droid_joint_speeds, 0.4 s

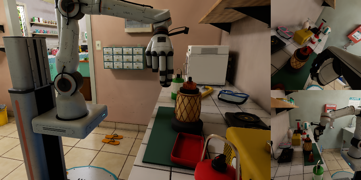R joints -12 2 101 -68 99 74, 550 -37 192, 2 -1 -100, 9 -100 1, 20, tips 21 46 176, 34 87 178, 9 86 177, -14 61 79, -31 59 72. Torso joints 446. Base. Camera 600 -743 342, -24 93 -27, 97 24 -1

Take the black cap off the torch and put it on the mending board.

[-0.03, 0.35, 0.14, 0.14, 0.02, 0.87, 0.97, 0.000, 0.000, 0.000, 0.000, 0.000, 0.000, 0.000, 0.000, 0.000, 0.000, 0.000, 0.000, 0.000, 0.000, 0.000, 0.000, 0.000, 0.000, 0.000]
